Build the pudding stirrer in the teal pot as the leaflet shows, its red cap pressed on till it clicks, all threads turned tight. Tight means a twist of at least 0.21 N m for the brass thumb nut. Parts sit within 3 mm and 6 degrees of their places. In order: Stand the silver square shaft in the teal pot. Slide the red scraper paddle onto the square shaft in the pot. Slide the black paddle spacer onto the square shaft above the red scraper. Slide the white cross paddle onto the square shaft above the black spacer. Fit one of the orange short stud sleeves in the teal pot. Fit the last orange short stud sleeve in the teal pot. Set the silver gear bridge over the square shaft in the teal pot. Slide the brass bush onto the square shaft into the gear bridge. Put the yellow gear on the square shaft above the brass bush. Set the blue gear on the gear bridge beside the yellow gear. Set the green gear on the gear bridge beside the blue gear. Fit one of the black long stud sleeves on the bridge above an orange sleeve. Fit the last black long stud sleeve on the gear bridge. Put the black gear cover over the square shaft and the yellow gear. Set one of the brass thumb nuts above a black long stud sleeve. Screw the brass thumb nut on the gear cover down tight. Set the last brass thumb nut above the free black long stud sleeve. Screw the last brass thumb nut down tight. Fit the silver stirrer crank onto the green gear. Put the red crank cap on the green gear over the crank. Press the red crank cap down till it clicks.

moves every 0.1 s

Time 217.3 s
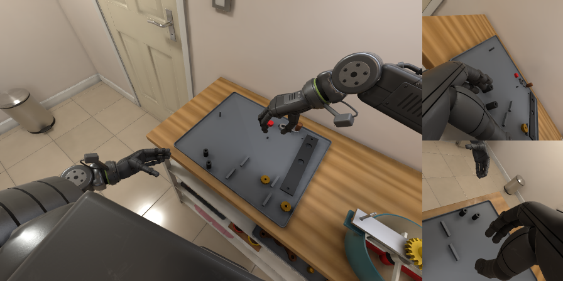C554 R541593324502600501404502528031t513518604i520562605m505561605r492533555l482532550e610552261 L467614312599503488490464407081t513510603i518411604m503410605r489410602l476412586e417607220

R440512515500518501500t500499500m500500501r500500501e471495530
R441524515500516501500m500501500e469500529
R447537513500514501500i501500500m500501500
R451544511500513501500
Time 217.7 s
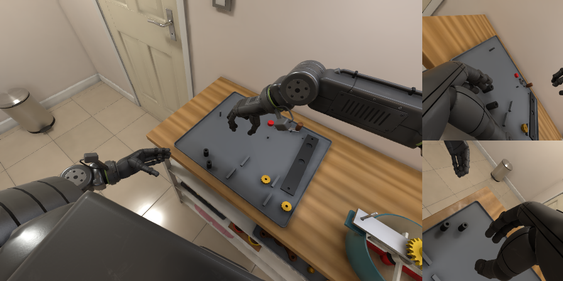C554 R521601329502600500411502545032t513517604i520561605m505562605r492534556l482532550e600552272 L467614312599503488490464407081t513510603i518411604m503410605r489410602l476412586e417607220

R453547511501512501500
R452547511501512501500
R451547512501512501500
R453546511501511501500
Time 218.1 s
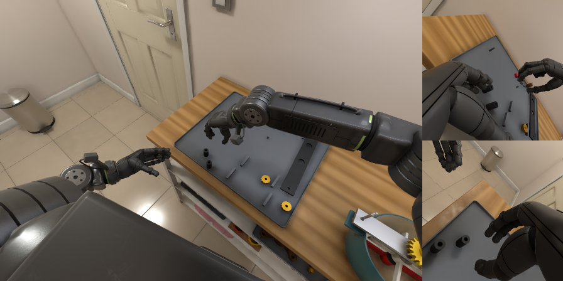C554 R504617334501600499418501558032t513517604i520561605m505562605r492534556l482532550e586559279 L467614312599503488490464407081t513510603i518411604m503410605r489410602l476412586e417607220

R465545508501508501500e463525511
R478542504501505501500e473524505
R491529501e486515501
hold
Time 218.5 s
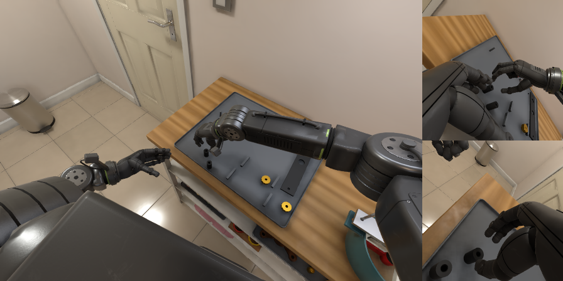C554 R497631336500600499422500562032t513517604i520561605m505562605r492534556l482532550e576568282 L467615311599503488490464407081t513510603i518411604m503410605r489410602l476412586e418607219

hold
hold
hold
R501504499
R502509499500501500500
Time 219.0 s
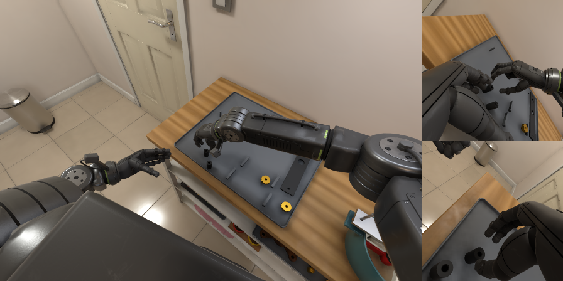C554 R497632336500600500422500562032t513517604i520561605m505562605r492534556l482532550e576568282 L467615312599503488490464407081t513510603i518411604m503410605r489410602l476412586e418607220

R502514499
R501516499
R501515499
R501512499
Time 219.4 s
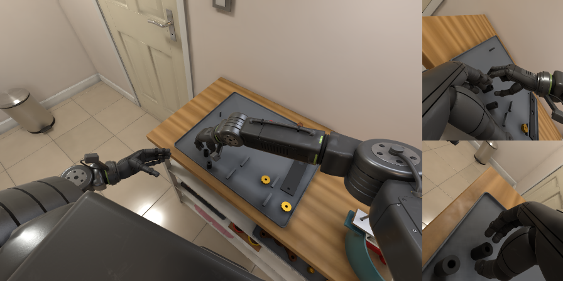C554 R497637336500600500422500563032t513517604i520561605m505562605r492534556l482532550e575571281 L467615312599503488490464407081t513510603i518411604m503410605r489410602l476412586e418607220

R501507499
R501504499
hold
hold
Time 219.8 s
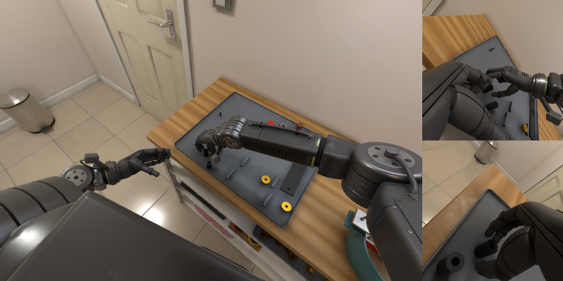C554 R497639336500600500422500563032t513517604i520561605m505562605r492534556l482532550e574573281 L467615312599503488490464407081t513510603i518411604m503410605r489410602l476412586e418607220

R500500499
Rt500505500i500495500m500495500
hold
Ri500495500m500495500
Rt500504500i500495500m500495500
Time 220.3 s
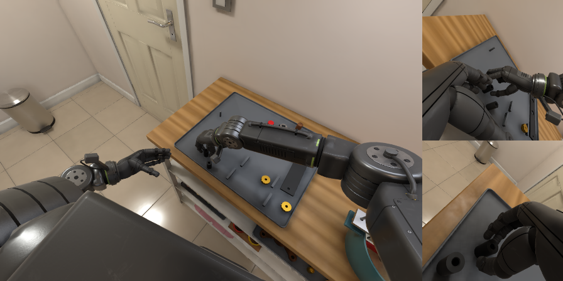C554 R497639336500600500422500563023t513522604i520556605m505557605r492534556l482532550e574573281 L467615312599503488490464407081t513510603i518411604m503410605r489410602l476412586e418607220

Ri500495500m500495500
Rt500504500i500495500m500495500
Rt500504500i500495500m500494500
Rt500504500i500495500m500494500
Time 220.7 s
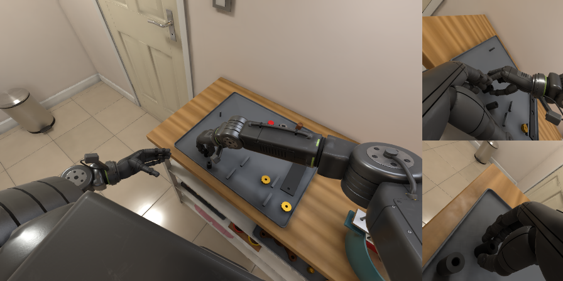C554 R497639336500600500422500563013t513525604i520551605m505551606r492534556l482532550e574573281 L467615312599503488490464407081t513510603i518411604m503410605r489410602l476412586e418607220

Rt500499500i499494500m500499500
Rt500504499i499498499m500498498r500500499
Rt501510497i499498498m500496497r500500498l500501499
Rt501512497r500500497l501500498
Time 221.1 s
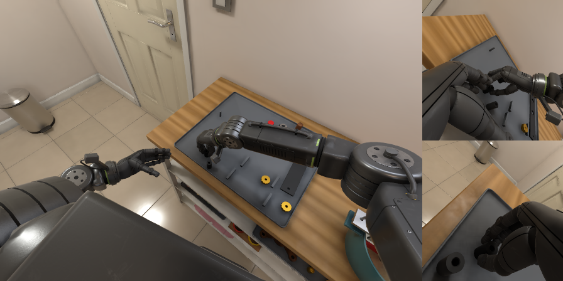C554 R497639336500600500422500563012t513525605i520548605m505549605r492534555l482533549e574573281 L467615312599503488490464407081t513510603i518411604m503410605r489410602l476412586e418607220

Rt501509498m500497499l501500498
Rt501507498i499497499r500500498l501500498
R500493498i499496499r500500498l500500498
R500483498m499495498r500500498l500500498
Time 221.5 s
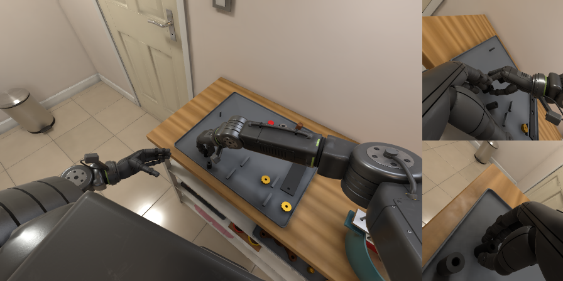C554 R497639336500600500422500563011t513526604i520549605m506550605r492534552l482533547e574573281 L467615312599503488490464407081t513510603i518411604m503410605r489410602l476412586e418607220

R501470499501501500500t500507498r500500498l500500498
R502457501500504500500t500508498r500500498
R504446502500508500500r500500498l500501498e509468505
R504440502500512500500r500501498
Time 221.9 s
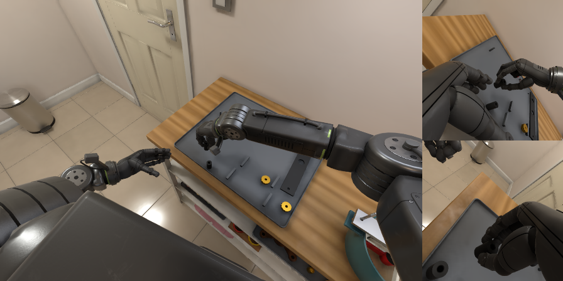C554 R497626336500600500425500566011t513526604i520549605m505550605r492533550l482533545e577566282 L467615312599503488490464407081t513510603i518411604m503410605r489410602l476412586e418607220

R505438502500515500500t501509497i499495498
R505437503500517500500t501510497m500495498r500501499l500501499
R505439503500519500500r500501499
R505442503500520500500e498465502
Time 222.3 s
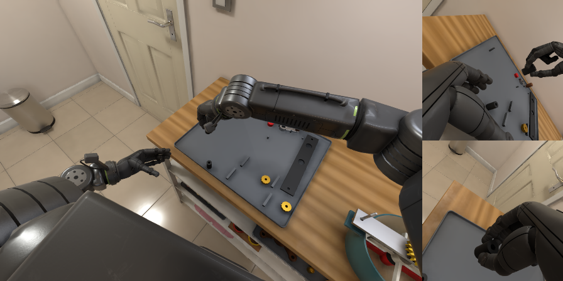C554 R499605338500600500439500580011t513526604i520549605m505550605r492535548l482535543e579554283 L467614312599503488490464407081t513510603i518411604m503410605r489410602l476412586e418607220

R505451503500521500500e495466502
R505463503500521500500e493473502
R505477503500521500500r499501499
R505488503500521500500
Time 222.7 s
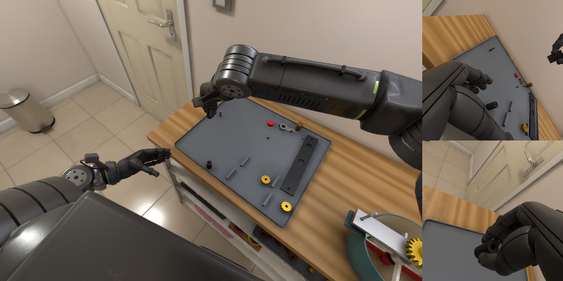C554 R501591339500600500461500592010t513526604i520549605m505549605r492535548l482535543e578544284 L467615312599503488490464407081t513510603i518411604m503410605r489410602l476412586e418607220

R505496503500521499500
R505498503501522499500
R504499502501518499500
R503499501501511500500
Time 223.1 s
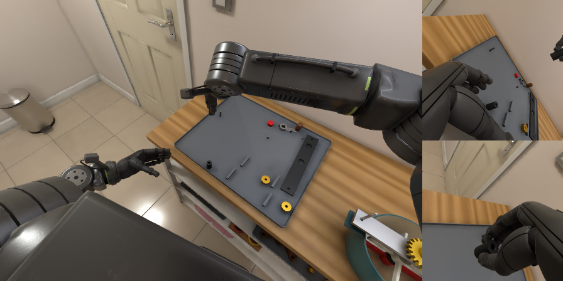C554 R502590341500600500486500599010t513526604i520549605m505549605r491536547l482535543e575542284 L467615312599503488490464407081t513510603i518411604m503410605r489410602l476412586e418607220

hold
hold
hold
hold
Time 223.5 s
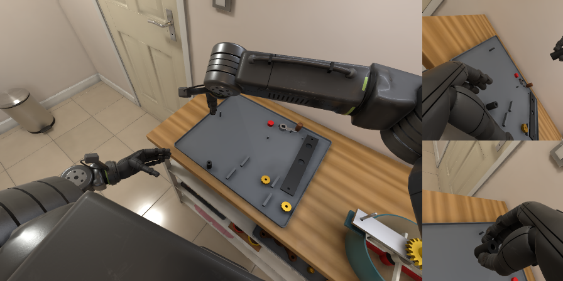C554 R503590341500600501489499599010t513526604i520549605m505549605r491536547l482535543e574542285 L467615312599503488490464407081t513510603i518411604m503410605r489410602l476412586e418607220

B498494497
B496485492
B493473486
R505498495 B490463481
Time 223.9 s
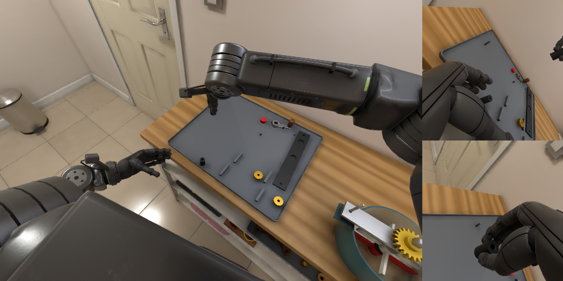C554 R504590340501600500489500599010t513526604i520549605m505549605r491536547l482535543e574542285 L468615311599503488490464407081t513510603i518411604m503410605r489410602l476412586e418607219

B486453477
B484446473
B483440469
B482437467
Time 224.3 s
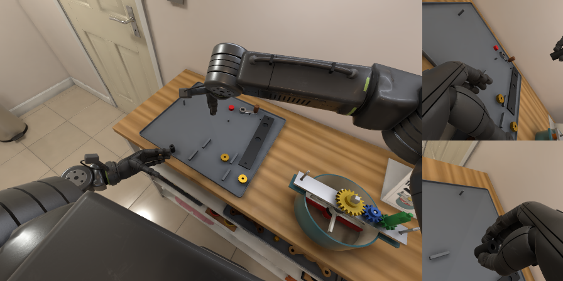C554 R503590341500600501489499599010t513526604i520549605m505549605r491536547l482535543e571542287 L467615311599503488490464407081t513510603i518411604m503410605r489410602l476412586e415607220

B480435466
B480435467
B481437468
B483441469
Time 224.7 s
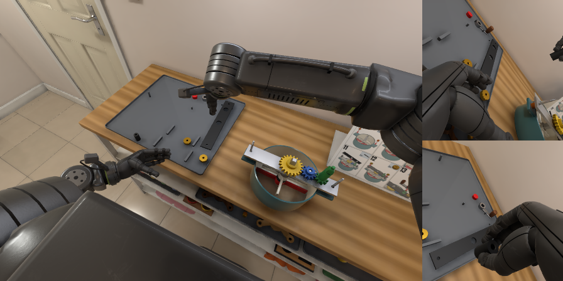C554 R502590341500600501489499599010t513526604i520549605m505549605r491536547l482535543e570542288 L467614312599503488490464407081t513510603i518411604m503410605r489410602l476412586e415607221

B484446472
B487454476
B490463481
B493474486
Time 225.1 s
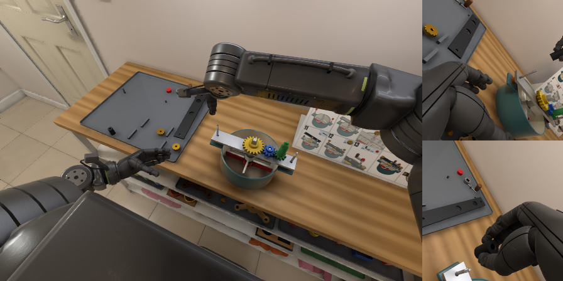C554 R502590341500600501489499599010t513526604i520549605m505549605r491536547l482535543e571542287 L466614312599504488490464407081t513510603i518411604m503410605r489410602l476412586e415607221

B495485492
hold
hold
hold
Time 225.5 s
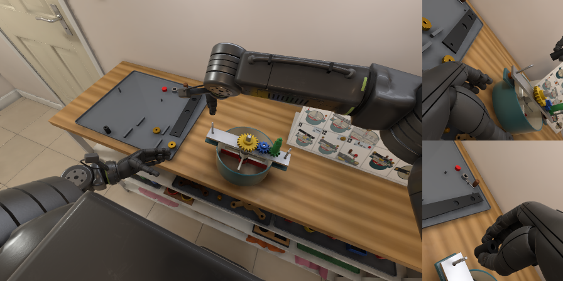C554 R502590341500600501489500599010t513526604i520549605m505549605r491536547l482535543e574542285 L467615312599503488490464407081t513510603i518411604m503410605r489410602l476412586e418607220

hold
hold
hold
hold
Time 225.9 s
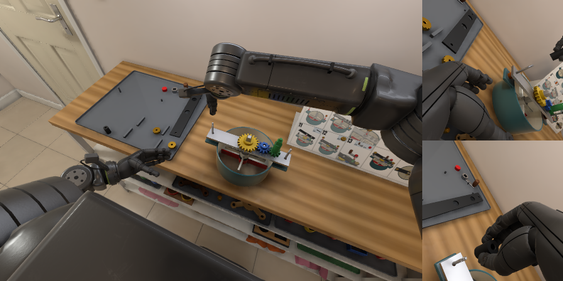C554 R502590341500600501489499599010t513526604i520549605m505549605r491536547l482535543e574542285 L467615312599503488490464407081t513510603i518411604m503410605r489410602l476412586e417607220

hold
R500509500t500510497i499496499
R501519500
R501527500
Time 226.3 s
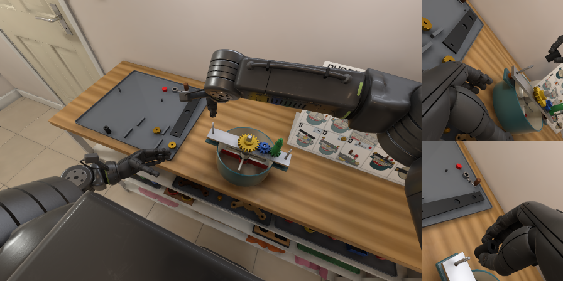C554 R503594341500600501489500599011t512527604i520549605m505550605r491536547l482535543e574544285 L467615312599503488490464407081t513510603i518411604m503410605r489410602l476412586e418607220

R501528499
R500520499
hold
hold
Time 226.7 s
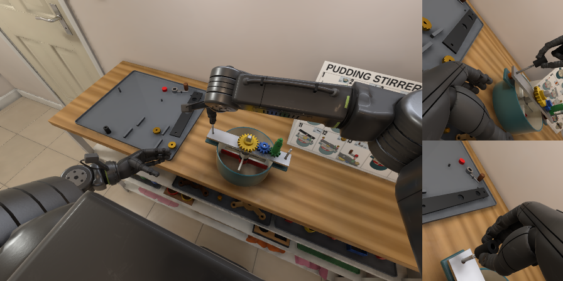C554 R502600341500600501489500599011t512527604i520549605m505550605r491536547l482535543e574548285 L467615311599503488490464407081t513510603i518411604m503410605r489410602l476412586e418607219

hold
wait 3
R502499499
hold
hold
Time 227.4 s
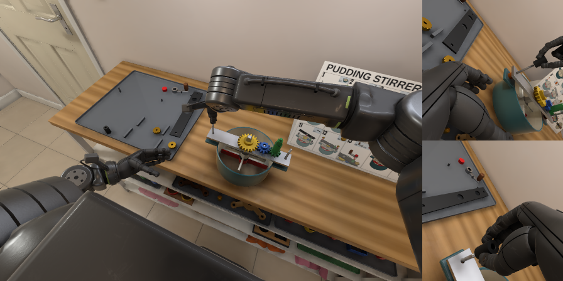C554 R503600341500600501489499599011t512527604i520549605m505550605r491536547l482535543e574549285 L467615312599503488490464407081t513510603i518411604m503410605r489410602l476412586e418607220

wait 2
R500500498
R500501498501500501500
R500503498
R500503498
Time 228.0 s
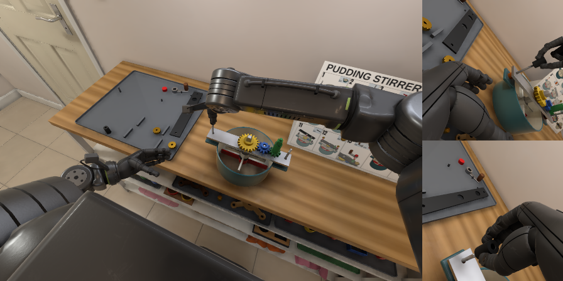C554 R503601341500600501489499599011t512527604i520549605m505550605r491536547l482535543e574549285 L467615312599503488490464407081t513510603i518411604m503410605r489410602l476412586e418607220

R500504498
R500505498
Re500507500
hold
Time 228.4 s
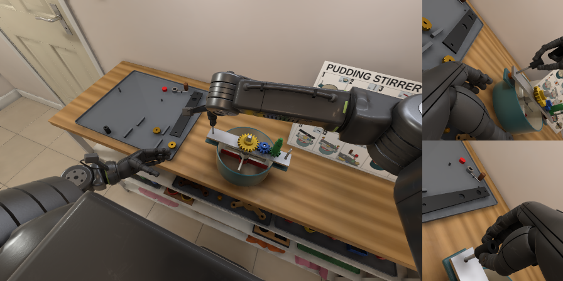C554 R503602341499600501489499599011t512527604i520549605m505550605r491536547l482535543e574550285 L467614312599503488490464407081t513510603i518411604m503410605r489410602l476412586e418607220

hold
hold
hold
R501505499
R501511499501500500500
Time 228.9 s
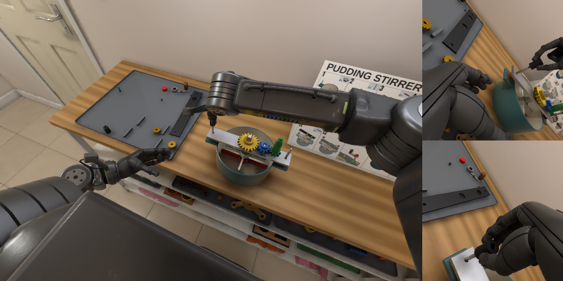C554 R503603341499600501489499599011t512527604i520549605m505550605r491536547l482535543e574551285 L467614312599503488490464407081t513510603i518411604m503410605r489410602l476412586e418607220

R501517499e500517499
R501519499e500523498
R501520498e499523498
R501519498
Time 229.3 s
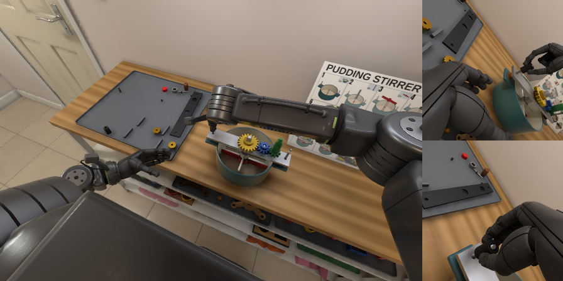C554 R503611341499600502489498599010t512527604i520549605m505550605r491536547l482535543e574559284 L467615312599503488490464407081t513510603i518411604m503410605r489410602l476412586e418607220

R501515498
R500509499
hold
Rt502509497i499495498
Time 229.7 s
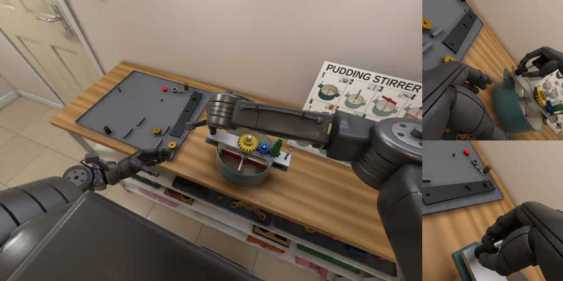C554 R503614341500600502489498599010t512527604i520549605m505550605r491536547l482535543e574561284 L467615312599503488490464407081t513510603i518411604m503410605r489410602l476412586e418607220

hold
hold
Rt501505499i500497499m500498499
Rt499500500i500500501m500501500
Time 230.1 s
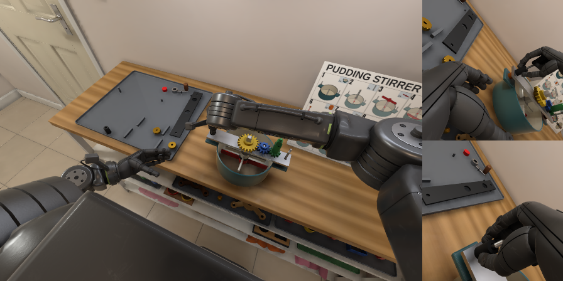C554 R503614341499600502489498599011t513526604i520549605m505550605r491536547l482535543e574561284 L467615312599503488490464407081t513510603i518411604m503410605r489410602l476412586e418607220

Rt499499500i500501500
Rt500499500i500502500m500501500
Rt500498500i500502500m500502500
Rt500497500i500503500m500503500
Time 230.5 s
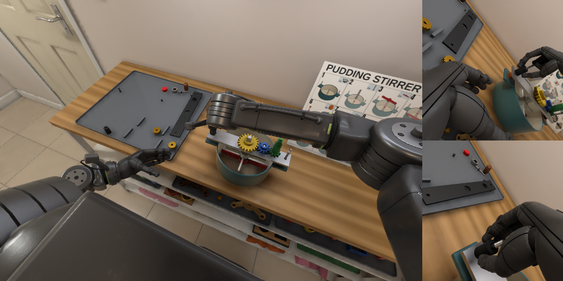C554 R503614341499600502489498599016t512524604i520552606m505552605r491536547l482535543e574561284 L467615312599503488490464407081t513510603i518411604m503410605r489410602l476412586e418607220

Rt500492500i500510500m500510500r500500501l500500502
Rt501494500r500498505l500499503
Rr500499504l501498505
hold
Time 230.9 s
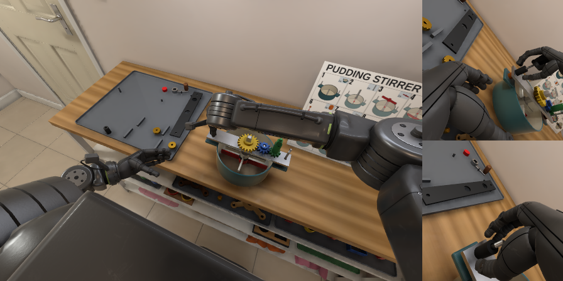C554 R503614341499600502489498599031t513518604i520561605m505561606r491534551l482533547e574561284 L467615312599503488490464407081t513510603i518411604m503410605r489410602l476412586e418607220

Rr500500502l500500502
Rl500500502
R501493498r500500502
R501483498
R501470499r500500502
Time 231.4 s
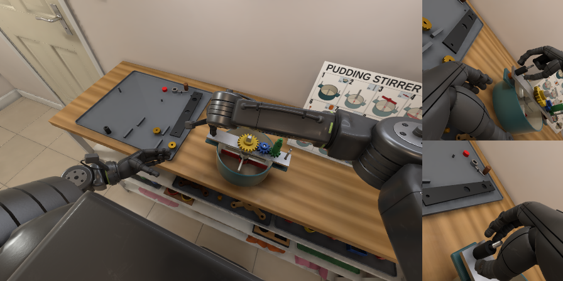C554 R503612341499600502489498599032t513517604i520561605m505562606r491534554l482533549e574560284 L467615312599503488490464407081t513510603i518411604m503410605r489410602l476412586e418607219

R501460499e500470503
R501456499e501462503
R500456498r500499501e500461501
R500465498e499469500
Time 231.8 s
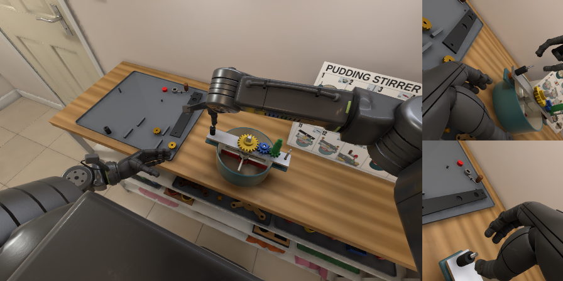C554 R503598341499600502489498599032t513517604i520561605m505562606r491534555l482533550e575549285 L467615312599503488490464407081t513510603i518411604m503410605r489410602l476412586e418607220

R500479498e498481500
R501491499
hold
hold
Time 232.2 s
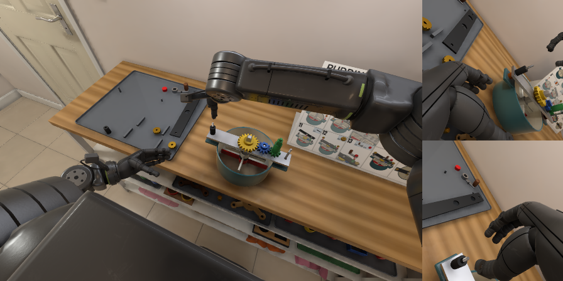C554 R503592341499600502489498599032t513517604i520561605m505562606r491533556l482533550e575544285 L467615312599503488490464407081t513510603i518411604m503410605r489410602l476412586e418607220

hold
B501502501
B502509504
B504518509
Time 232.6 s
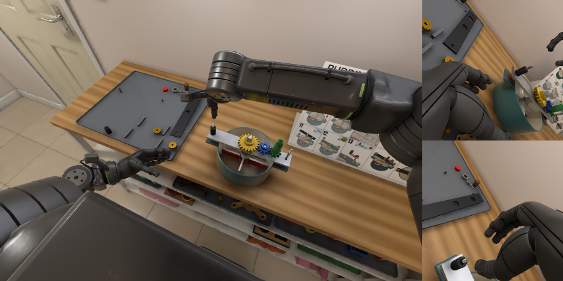C554 R503592342499600502489498599032t513517604i520561605m505562606r491533556l482533550e574544285 L466614312599503488490464407081t513510603i518411604m503410605r489410602l476412586e417607220

B507528513
B509537517
B511545521
B512551525
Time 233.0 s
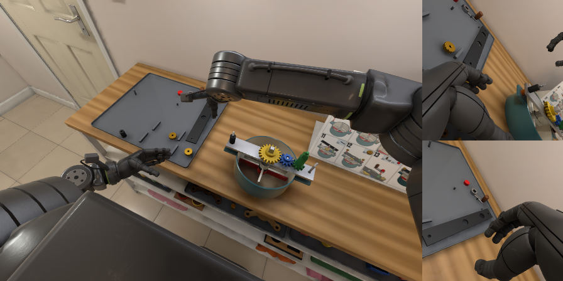C554 R503592342499600502489498599032t513517604i520561605m505562606r491533556l482533550e574544285 L467615312599503488490464407081t513510603i518411604m503410605r489410602l476412586e417607220

B513557527
B514560529
B515562530
B514563530
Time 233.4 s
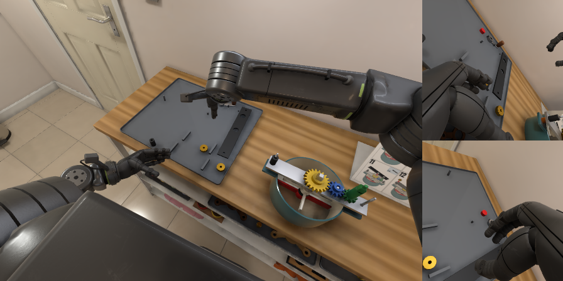C554 R503592341499600502489498599032t513517604i520561605m505562606r491533556l482533550e575544285 L467615312599503488490464407081t513510603i518411604m503410605r489410602l476412586e418607220

B514562529
B514559528
B513555527
B511549524
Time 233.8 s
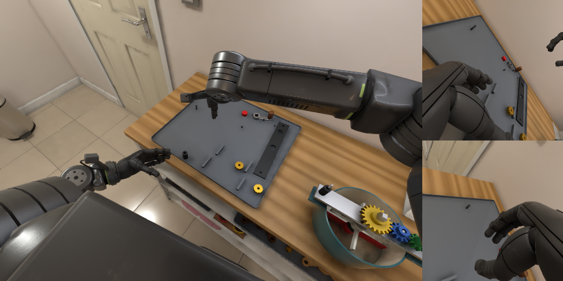C554 R503592341500600502489498599032t513517604i520561605m505562606r491533556l482533550e573544286 L467615311599503488490464407081t513510603i518411604m503410605r489410602l476412586e416607220

B510542520
B508534516
B506525512
B504515508
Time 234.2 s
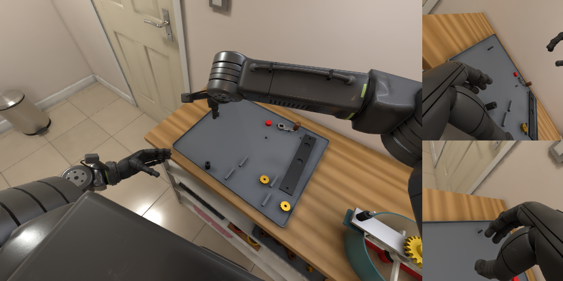C554 R503592341500600502489498599032t513517604i520561605m505562606r491533556l482533550e576544284 L467615311599503488490464407081t513510603i518411604m503410605r489410602l476412586e419607218

hold
hold
hold
hold
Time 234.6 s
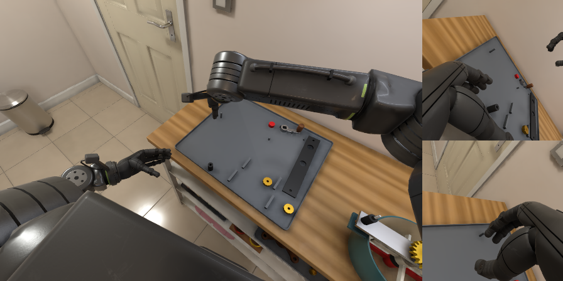C554 R503592341499600502489498599032t513517604i520561605m505562606r491533556l482533550e575544285 L467614311599503488490464407081t513510603i518411604m503410605r489410602l476412586e417607220

hold
hold
hold
hold
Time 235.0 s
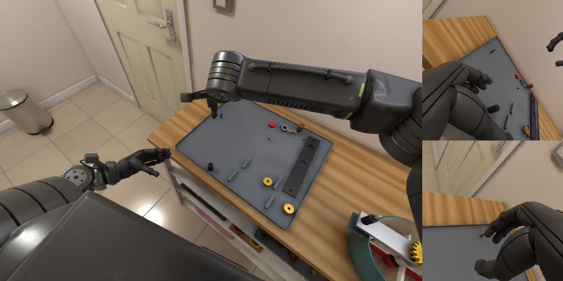C554 R503592341500600502489498599032t513517604i520561605m505562606r491533556l482533550e575544284 L467615312599503488490464407081t513510603i518411604m503410605r489410602l476412586e418607219

R501499497500499500500
R500499492500493500500
R499500485500486500500
R498503478500481500500
